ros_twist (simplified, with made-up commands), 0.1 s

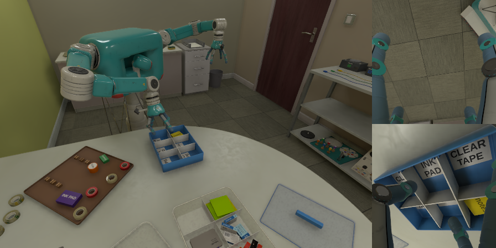R 425 -206 114, 33 -12 -94, 24 97 -4, 59, tips 0 -36 123, 91 0 113, 0 36 123, -95 0 109. L 363 455 275, 0 0 -100, 0 -100 0, 126, tips 0 73 123, 73 0 123, 0 -73 123, -73 0 123. Base. Camera 937 -741 645, -47 68 -56, 82 57 0

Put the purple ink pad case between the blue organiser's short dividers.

right_twist: {linear: {x: -0.064, y: -0.272, z: 0.003}, angular: {x: -0.03, y: 0.27, z: 0.34}}
right_gripper: {position: 0.059}
right_thumb: {thumb_x: 0.000, thumb_y: 0.000, thumb_z: 0.000}
right_index: {index_x: 0.000, index_y: 0.000, index_z: 0.000}
right_middle: {middle_x: 0.000, middle_y: 0.000, middle_z: 0.000}
right_ring: {ring_x: -0.009, ring_y: 0.000, ring_z: -0.009}
left_twist: {linear: {x: 0.000, y: 0.000, z: 0.000}, angular: {x: 0.00, y: 0.00, z: 0.00}}
left_gripper: {position: 0.126}
left_thumb: {thumb_x: 0.000, thumb_y: 0.000, thumb_z: 0.000}
left_index: {index_x: 0.000, index_y: 0.000, index_z: 0.000}
left_middle: {middle_x: 0.000, middle_y: 0.000, middle_z: 0.000}
left_ring: {ring_x: 0.000, ring_y: 0.000, ring_z: 0.000}
cmd_vel: {linear: {x: 0.000, y: 0.000}, angular: {z: 0.00}}
